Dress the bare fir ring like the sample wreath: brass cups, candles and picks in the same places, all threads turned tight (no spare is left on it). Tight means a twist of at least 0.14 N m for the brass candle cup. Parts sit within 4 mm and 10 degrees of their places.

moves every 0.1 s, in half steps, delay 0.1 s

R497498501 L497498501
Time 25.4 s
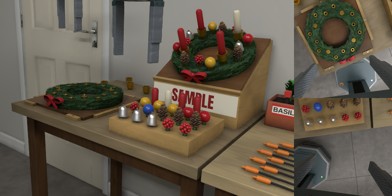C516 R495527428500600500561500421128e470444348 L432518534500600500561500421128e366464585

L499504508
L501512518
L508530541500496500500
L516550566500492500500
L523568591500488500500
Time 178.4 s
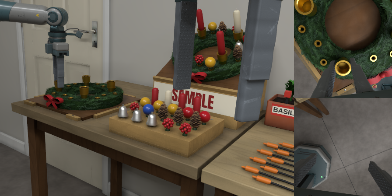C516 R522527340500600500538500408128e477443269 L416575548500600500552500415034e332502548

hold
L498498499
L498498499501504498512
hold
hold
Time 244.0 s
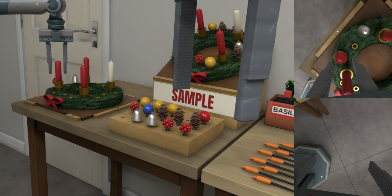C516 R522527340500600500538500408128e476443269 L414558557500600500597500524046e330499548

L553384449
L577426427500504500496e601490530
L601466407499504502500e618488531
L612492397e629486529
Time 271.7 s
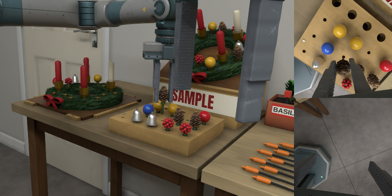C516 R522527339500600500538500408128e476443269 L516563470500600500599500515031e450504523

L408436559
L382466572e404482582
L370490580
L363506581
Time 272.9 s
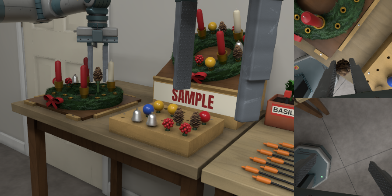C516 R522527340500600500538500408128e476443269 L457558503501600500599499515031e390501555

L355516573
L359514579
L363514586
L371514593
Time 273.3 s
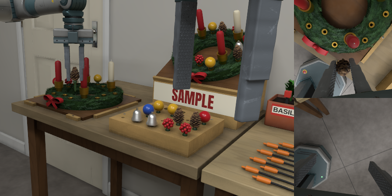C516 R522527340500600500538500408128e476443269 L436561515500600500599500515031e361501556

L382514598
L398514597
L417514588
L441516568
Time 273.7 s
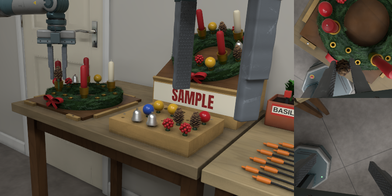C516 R521527340500600500538500408128e476443269 L421563528500600499599500515031e341500552

L463516545
L478512525
hold
L495502502
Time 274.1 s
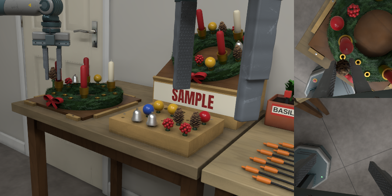C516 R522527340500600500538500408128e477443269 L415566535500600500599500515031e331499548

hold
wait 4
L502498496
hold
hold
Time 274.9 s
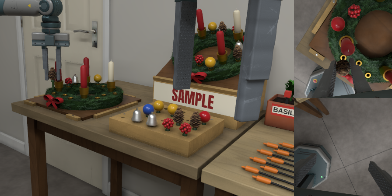C516 R522527340500600500538500408128e477443269 L414566535500600500599500515031e330499548

hold
hold
L498506499
L499516502
L499534502
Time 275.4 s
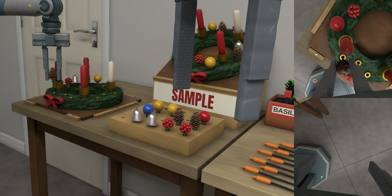C516 R522527340500600500538500408128e477443269 L415566535500600500599500515031e331499548

L499552502
L498558499
L497556497
L497538497
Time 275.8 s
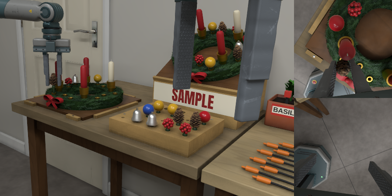C516 R522527340500600500538500408128e477443269 L415574535500600500599500515031e331500548

L497522497
L498508499
hold
hold
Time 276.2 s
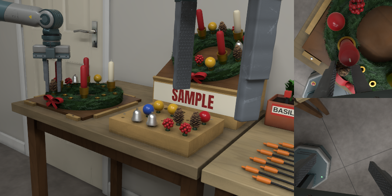C516 R521527340500600500538500408128e477443269 L415577535500600500599500515031e331500548

L498504499500500500513
hold
hold
hold
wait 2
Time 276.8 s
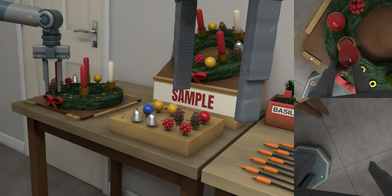C516 R522527340500600500538500408128e477443269 L414578535500600500599500515044e331500548

L498494499
L499478497
L501456498
L501418498
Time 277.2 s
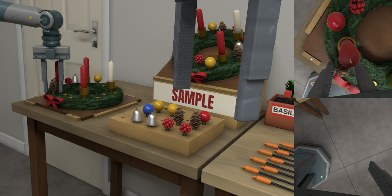C516 R522527340500600500538500408128e477443269 L414577535500600500599500515044e331500548

L503388493
L523384469
L547400440
L575432411
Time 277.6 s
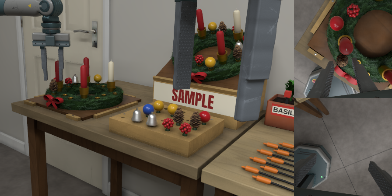C516 R521527340500600500538500408128e477443269 L416562533500600500599500515044e334499550

Re502500501 L594458398e653502540
L609480393
L618490397
L625500402
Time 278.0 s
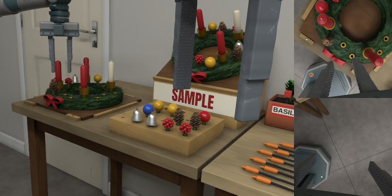C516 R522527340500600500538500408128e477443269 L431555519500600500599500515044e359500556

L631506408
L635508414
L638510417e681506478
L640510422e673504466
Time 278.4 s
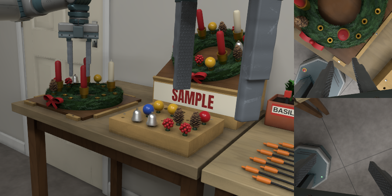C516 R522527340500600500538500408128e477443269 L448556507499600500599501515044e381501556

L640510422e663502459
L640510422
L640510422
L640510422
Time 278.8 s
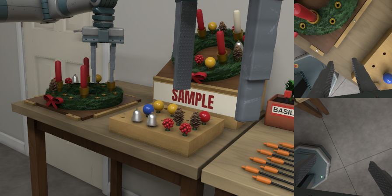C516 R522527340500600500538500408128e476443269 L473558494499600500599501515044e413501548

L638512422
L639512420
L637512419
L635510418
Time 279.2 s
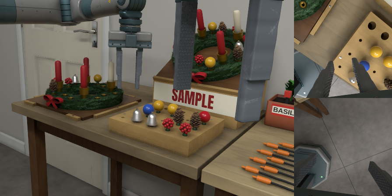C516 R522527340500600500538500408128e476443269 L492559484499600500599501515044e430502540

L633510417
L632510416
L626510420
L605508433
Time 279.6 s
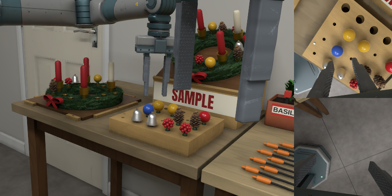C516 R522527340500600500538500408128e476443269 L515561469499600500599501515044e452503521

L577506451
L544502471
L521500487
hold
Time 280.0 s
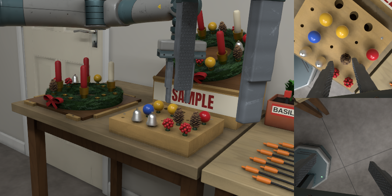C516 R522528339500600500538500408128e476443269 L527563462499600500599501515044e459503512

hold
hold
hold
hold
L497498503
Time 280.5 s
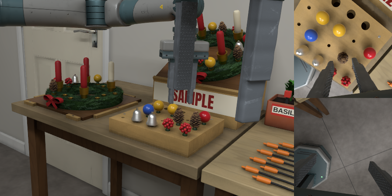C516 R522527339500600500538500408128e476443269 L528563461500600500599500515044e460503511

L496498505
hold
hold
hold
hold
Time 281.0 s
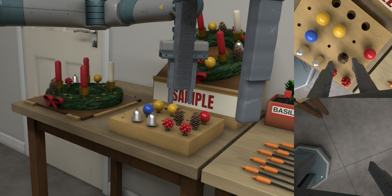C516 R522527340500600500538500408128e476443269 L528563462500600500599500515044e460503512

L496510500
L496524500498502499500
L496550500
L497570501
L497578501
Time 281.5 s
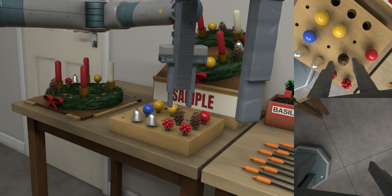C516 R522527340500600500538500408128e476443269 L528569462500600500599500515044e459506512

L497574501
L497550501
L497528501
hold
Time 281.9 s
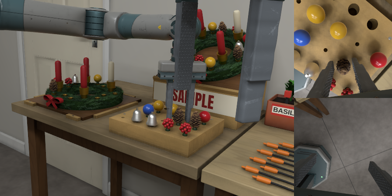C516 R522527340500600500538500408128e476443269 L528578462500600499599500514044e459511512

L497502501500500500460
L497500501500500500460
L497500501500500500468
hold
L497498501
L497488501
L497476501
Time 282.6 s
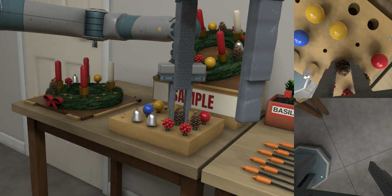C516 R522527339500600500538500408128e476443269 L528578462500600499599500514031e459512512

L497458501
L497442501
L497428501
L494422504
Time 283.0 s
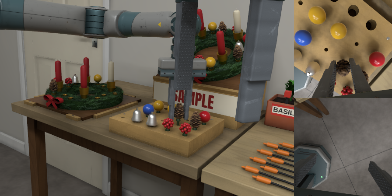C516 R522527340500600500538500408128e476443269 L528573462500600499599500515031e459508512

L479420532
L459422563
L440428596
L430436618
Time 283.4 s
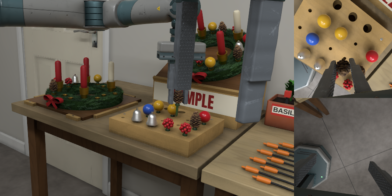C516 R522528339500600500538500408128e476443269 L526562465500600500599500514031e457503515

L425450629e411472592
L423460637
L426470640
L427476643
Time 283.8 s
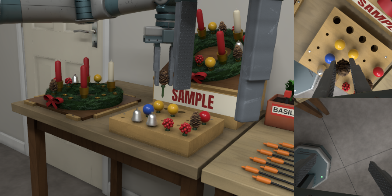C516 R522527340500600500538500408128e476443269 L515554483501600499599499514031e444498529

L433476645
L436476649
L439476650
L443478652
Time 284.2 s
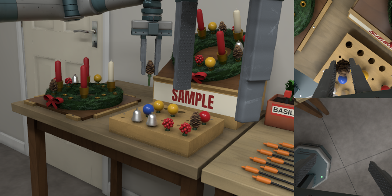C516 R522527340500600500538500408128e476443269 L504550508500600499599500514031e425497543

L446478651
L446478651
L444478650
L442478649
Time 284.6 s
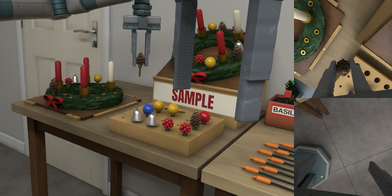C516 R522527340500600500538500408128e476443269 L496547528500600499599500514031e415497548

L433478645e432488524
L424478641e428488523
L409482630e415492523
L398494616e411502524
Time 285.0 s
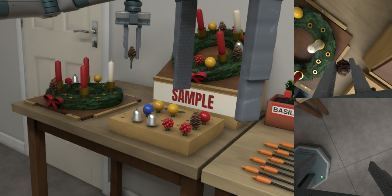C516 R522527340500600500538500408128e476443269 L487544550500600499599500514031e404495552

L393530592e402514522
L395568573
L399598555
L406610543
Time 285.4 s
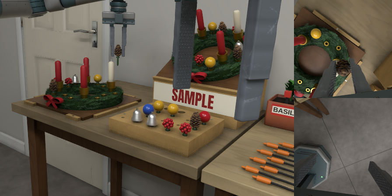C516 R521527340500600500538500408128e476443269 L471547566500600499599500514031e389496555

L423598531
L443578519
L467548509
L483526503
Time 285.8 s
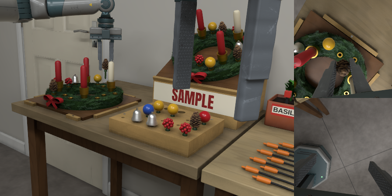C516 R521527340500600500538500408128e476443269 L458564572500600499599500514031e374502556

hold
hold
hold
hold
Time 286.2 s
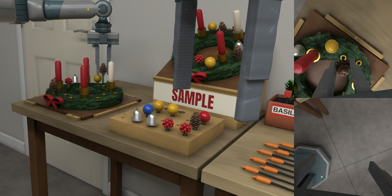C516 R522527340500600500538500408128e476443269 L457566573500600499599500514031e373503556

hold
L499496497
L500496496
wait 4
L503504499
L503514499
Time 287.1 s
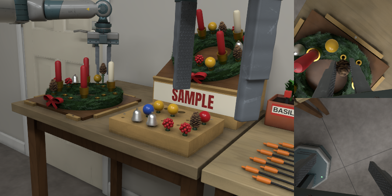C516 R522527340500600500538500408128e476443269 L457566572500600499599500514031e374503556

L502534501
L500552500
L498560499
L499558497
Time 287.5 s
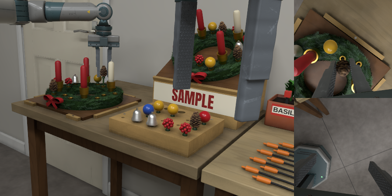C516 R522527340500600500538500408128e476443269 L458571573500600499599500514031e374505556

L499540497
hold
hold
hold
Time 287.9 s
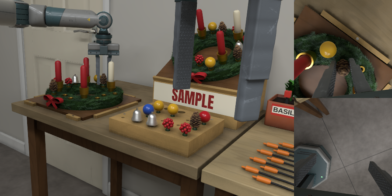C516 R522527340500600500538500408128e476443269 L458577573500600499599500514031e374506556

L498502499
hold
L498502499500500500513
hold
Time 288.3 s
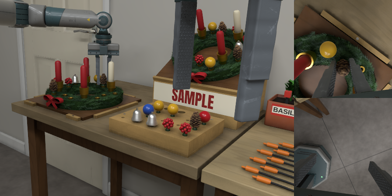C516 R522527340500600500538500408128e476443269 L458577573500600499599500514032e374506556

hold
hold
L499494497
L499478497
L499456497
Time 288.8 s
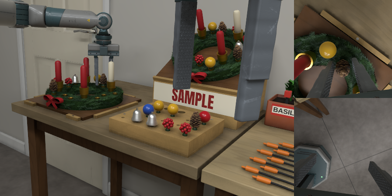C516 R522527340500600500538500408128e476443269 L458578573500600499599500514044e374507556

L501418492
L505384485
L513360471
L520352456502500501500e529454498
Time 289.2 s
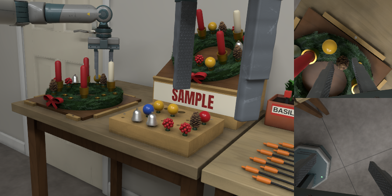C516 R522527340500600500538500408128e476443269 L458566572500600500599500515044e374503556

L527358440502498501500
L534374423502496501500
L546418402500494500500
L556466380500492500497
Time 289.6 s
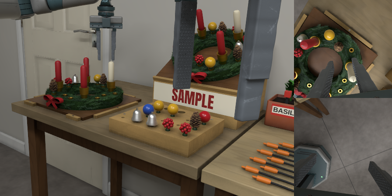C516 R522527340500600500538500408128e477443269 L462547564500600500599500515044e379497556

L563504368500490500500
L566522358500490500500e583502487
L566528357498490499500e589504483
L566532357498490499500e595504479
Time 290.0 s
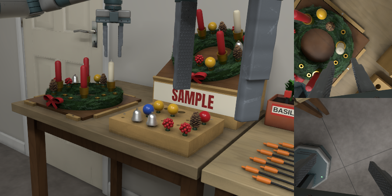C516 R522527340500600500538500408128e477443269 L471544546500600501598500520041e389496555

L566532357498490499500e599510474
L566532357498490499500e603510470
L566534357498490499500e606512464
L568532357498490499500e614510455
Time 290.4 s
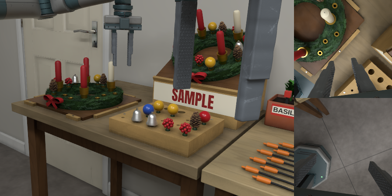C516 R522527340500600500538500408128e477443269 L483550522500600501597500526041e407497551

L568532357498492499500
L568530357498492499500
L566530358500490500500
L566532358500490500500
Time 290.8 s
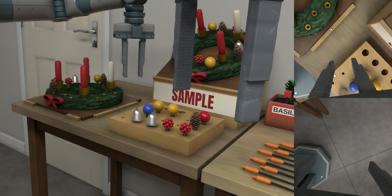C516 R522527340500600500538500408128e476444269 L494555500500600500595500530041e425499543

L566532357500490500500
L566532357498490499500
L566532357499490497500
L567532359499490497500
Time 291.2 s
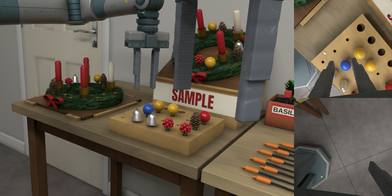C516 R522527340500600500538500408128e476444269 L505560479499600500593501536041e442502530

L567532361499492497500
L562532366
L552528389499496497500
L537522418
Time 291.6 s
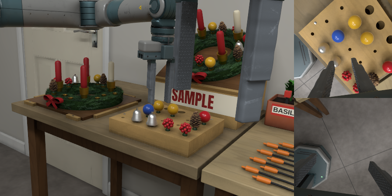C516 R522527339500600500538500408128e476444269 L516565458499600500592500539041e457505515

L521514453
hold
hold
L498500499500500500500
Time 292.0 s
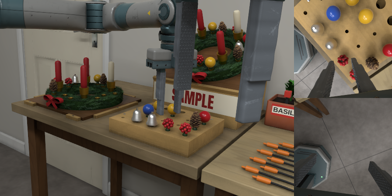C516 R522527340500600500538500408128e476444269 L520568450500600500592500540041e460506511

L498498499
hold
hold
hold
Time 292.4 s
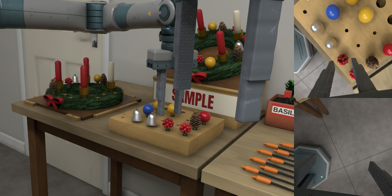C516 R522527340500600500538500408128e476444269 L520568449500600500592500540041e461506510

hold
L497498503
L496498505
hold
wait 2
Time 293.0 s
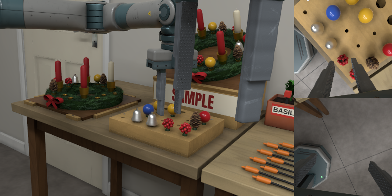C516 R522527340500600500538500408128e476444269 L520568450500600500592500540041e460506510

hold
L497510501
L497524501498500499500
L497540501
L497550501
L497552501
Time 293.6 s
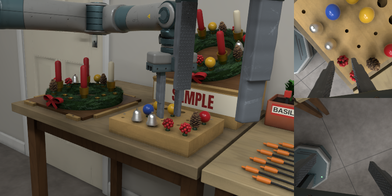C516 R522527339500600500538500408128e476444269 L520571450500600500592500540041e460509511

L497546501
L497532501
hold
hold
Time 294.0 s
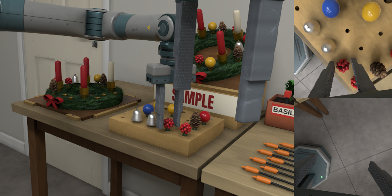C516 R522527340500600500538500408128e476444269 L519578450500600500592500540041e460512511

L497500501500500500460
hold
hold
hold
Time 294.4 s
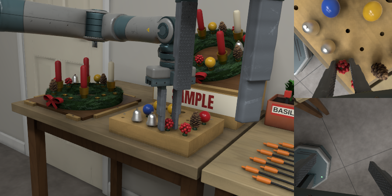C516 R522527340500600500538500408128e476444269 L519579450500600500592500540030e460512511

L497496501
L497488501
L497476501
L497458501
L497442501
